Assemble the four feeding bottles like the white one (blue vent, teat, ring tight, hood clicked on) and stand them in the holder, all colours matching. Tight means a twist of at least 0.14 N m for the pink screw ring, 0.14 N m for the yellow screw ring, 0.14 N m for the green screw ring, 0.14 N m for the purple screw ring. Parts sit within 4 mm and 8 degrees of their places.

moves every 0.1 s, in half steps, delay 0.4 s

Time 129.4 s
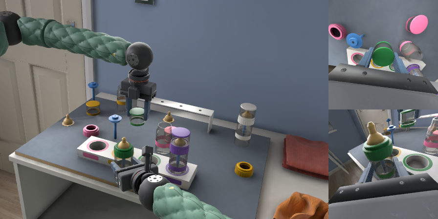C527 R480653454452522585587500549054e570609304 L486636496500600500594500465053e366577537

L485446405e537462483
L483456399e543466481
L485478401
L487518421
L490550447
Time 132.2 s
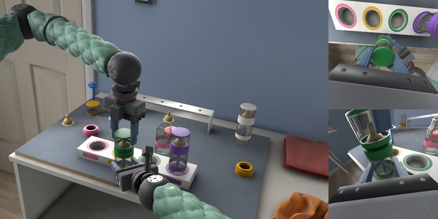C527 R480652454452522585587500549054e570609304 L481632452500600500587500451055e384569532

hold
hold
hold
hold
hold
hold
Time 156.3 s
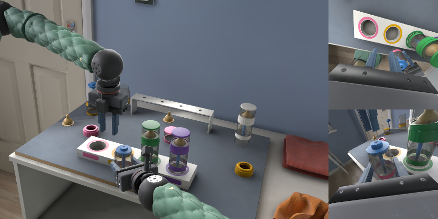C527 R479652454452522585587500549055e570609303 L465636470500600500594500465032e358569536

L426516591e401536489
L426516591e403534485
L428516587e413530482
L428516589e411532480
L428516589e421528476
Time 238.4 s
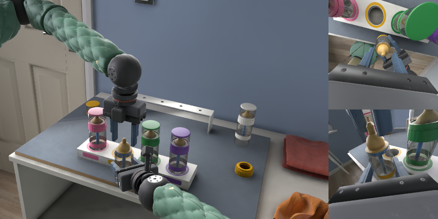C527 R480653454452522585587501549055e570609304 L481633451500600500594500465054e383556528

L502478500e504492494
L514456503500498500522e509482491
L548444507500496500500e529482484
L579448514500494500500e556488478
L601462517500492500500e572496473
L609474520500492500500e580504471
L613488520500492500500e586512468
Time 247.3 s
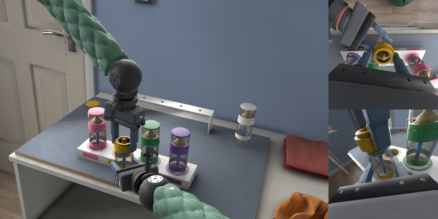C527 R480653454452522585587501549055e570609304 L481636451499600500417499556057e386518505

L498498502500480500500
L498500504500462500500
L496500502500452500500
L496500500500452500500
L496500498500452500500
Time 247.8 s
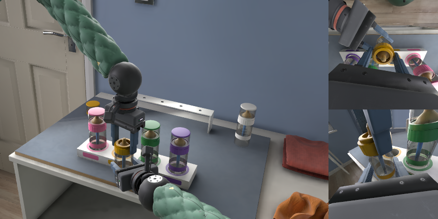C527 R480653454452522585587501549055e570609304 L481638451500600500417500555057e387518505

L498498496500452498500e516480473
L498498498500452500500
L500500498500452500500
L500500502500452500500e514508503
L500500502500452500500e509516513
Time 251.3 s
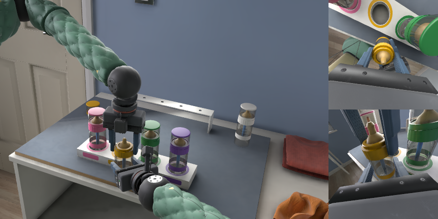C527 R480653454452522585587501549055e570609304 L481641451500600500596500473057e385553526

L498500500500618500500
L498500498500612500500e507532509
L498500498500592500500
L498500500500564500500
L498500500500534500500
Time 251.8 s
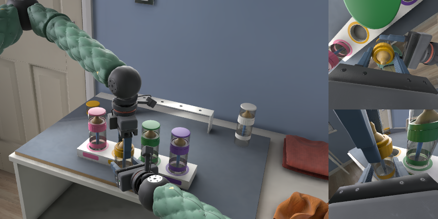C527 R480653454452522585587501549055e570609304 L481641451500600500525500403057e385561529

L498500500500512500500
hold
hold
R496496500500500498490 L498500500500500500511
hold
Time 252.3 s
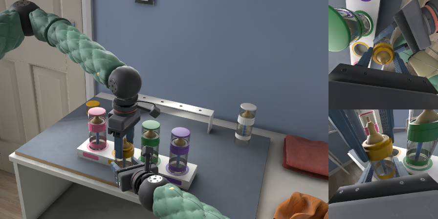C527 R480653454452522585587501549055e570609304 L481641451500600500465500406057e385566530

hold
hold
L496496500500484500500
L496496500500456500500e502492496
R498498500 L498498500500426500500
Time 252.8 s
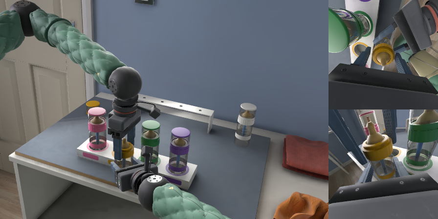C527 R480652454452522585587500549055e570609304 L481641451500600500464500407068e386566530

L498496500500402498500e505484492
L498496500500388500500e505478492
L496496500500384500500
L496498498500382500500e505478490
L496498500500382500500
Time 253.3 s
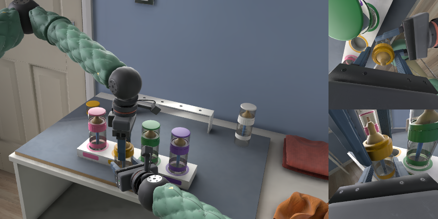C527 R479652454452522585587500549055e570609304 L481641451500600500492500400068e385564530

L498496500500384500500e505476490
L496498500500382500500
L496496500500382500500e507470486
L496498500500382500500
L498496500502384500500e507468484
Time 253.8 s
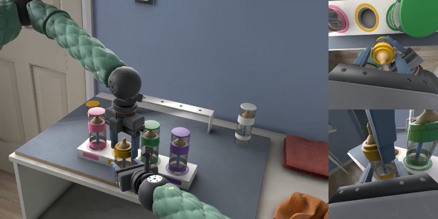C527 R480653454452522585587500549055e570609304 L481641451500600500581500442068e385557527

L498498500500384500500
L498496500500382498500e507466480
L496496500500382500500
L498496500500384500500e510464479
L498496500500382500500
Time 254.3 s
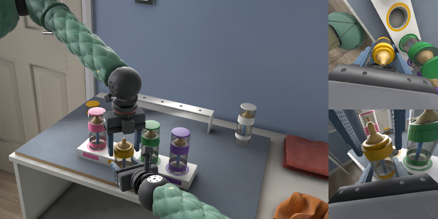C527 R480653454452522585587500549055e570609304 L481641451500600500586500551068e386548524

L498498500502384500500
L496498500502382500500e512460473
L498496500500386500500
L498496500500384500500e512456467
L498498500500382500500
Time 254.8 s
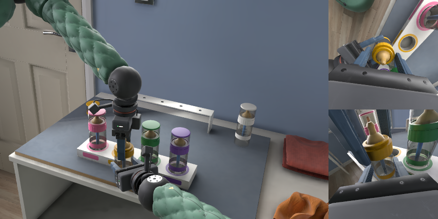C527 R480653454452522585587500549055e570609304 L481641451500600500509500600068e386537518

L498496500502386500500
L496496500500382500500e517450455
L496496500500382498500
L498496500500396498500
L498498500500424500500
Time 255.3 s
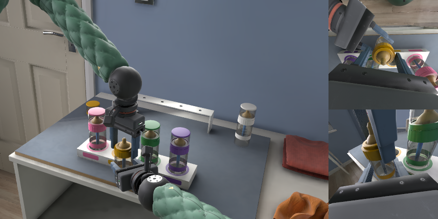C527 R480653454452522585587500549055e570609304 L481641451499600500412500548068e388524509

L498498500500450500486
L498498500500478500500
L496496500
hold
hold
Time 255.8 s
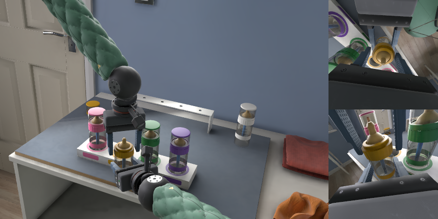C527 R480652454452522585587500549055e570609304 L481641451500600500407500463068e390511497

L498498500500502500496
hold
hold
hold
L496496500500530500500
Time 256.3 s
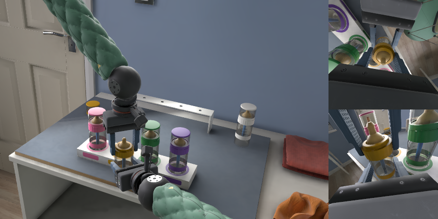C527 R479652454452522585587500549055e570609304 L481641451500600500409500458057e390509496

L496496500500562500500
L498498500500594500500
L498498500500610500500e500566554
L498498500500618500500
L498498500500622500500
L496498500500624500500e501566548
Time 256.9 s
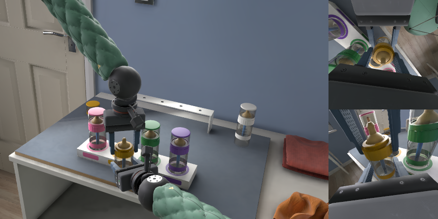C527 R480652453452522585587500549055e570609304 L481641451500600500402500479057e389513499

L496498500500624500500
L498498500500618500500e504556534
L498500500498616500500
L498498498500616500500e504554528
L498498500500616500500
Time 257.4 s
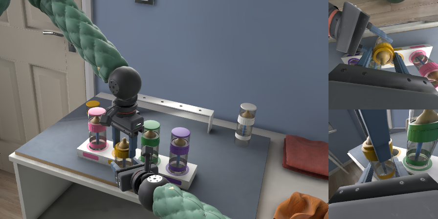C527 R480652454452522585587500549055e570609304 L481641451500600500433500574057e387528512

L498498498500618500500e504548524
L498498500498614500500
L496498500500616500500e505546520
L496500500500616500500
L498498498500616500500e507542515
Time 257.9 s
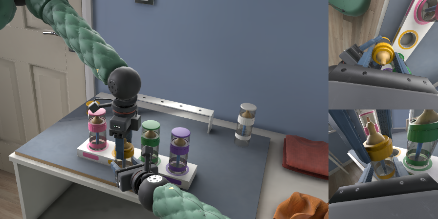C527 R480652454452522585587500549055e570609304 L481641451500600501532499595057e386540520

L498498498500618502500
L498498498500614502500e505540514
L496500500498616502500e503538514
L496498500498606500500
L496498500500584500500
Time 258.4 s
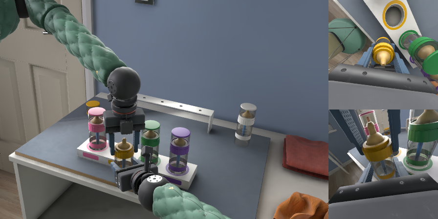C527 R480653454452522585587500549055e570609304 L481642451501600501598499519057e385550525

L498500500500556500500
L498498498500530500500
L498498498
hold
R496496500500496500500
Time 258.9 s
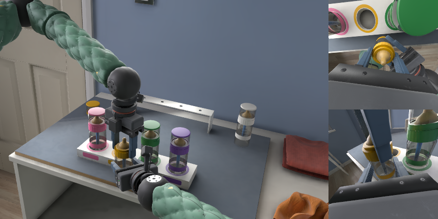C527 R480653454454522586588500548054e570608304 L481642451500600500575500434057e385558528

hold
hold
L498498500500502500490
hold
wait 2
L498498500500512500500e504504500
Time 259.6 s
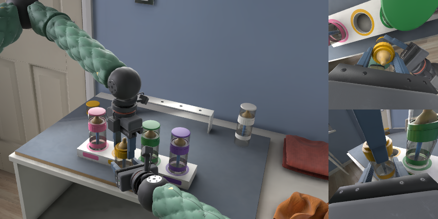C527 R480653454453522585588500548054e570609304 L481642451500600500567500425057e385559528

L498498500500530500500
L498498500500552498500
L498498500500572498500e503526508
L498500500500574500500
L496498498500564500500
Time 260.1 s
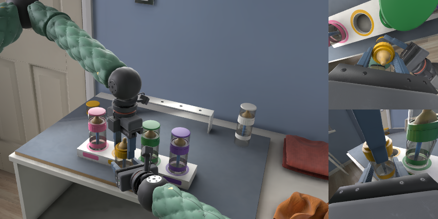C527 R480653454454522586588500547054e570609304 L481642451500600500564500423057e385559528

L498500498500544500500
L498498500
hold
hold
L496498498500504500516
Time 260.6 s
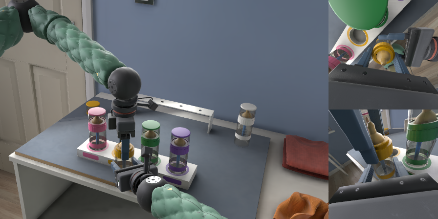C527 R480652453454522586588500547054e570609303 L481642451500600500518500402057e385563529

hold
hold
L498498500
hold
hold
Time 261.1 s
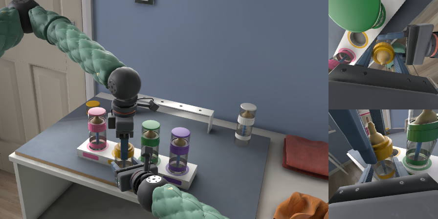C527 R480652454453522586588500548054e570609304 L481642451500600500514500401056e385563529

hold
L498478500e500494498
L496454502e492480495
L491424515500496500500e474470498
L484410531500490500503e456470503
L474414558500482500500e433476509
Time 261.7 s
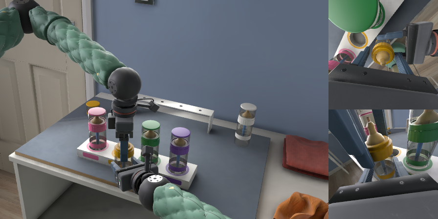C527 R480652454452522585587500549054e570609304 L481642451500600500512500401072e385563529

L464438580500476500500e421492515
L457458597500472500500e411504518
L455476603500470500500e411512516
L455492603500468500500e417520514
L455502605500468500500e417528514
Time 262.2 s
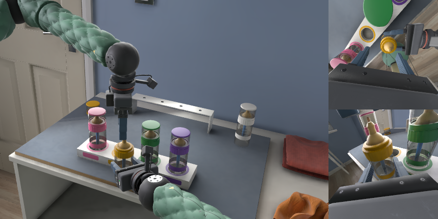C527 R480652453452522585587500549054e570609304 L478625457500600500519500402075e376555529

L457514601500470500500e425532513
L457526599502470500500e433534509
L455532599502470500500e437536508
L457532599502470500500e439534506
L457532599500470500500
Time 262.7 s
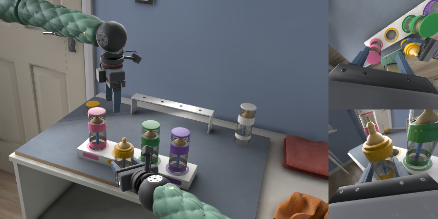C527 R480652454452522585587500549054e570609303 L468619481500600499542499409075e351558533

L457532597500470500500
L457532597500470500500
L457530597502470500500e460526499
L457532597502470500500e464522498
L459532597502470500500e468522498
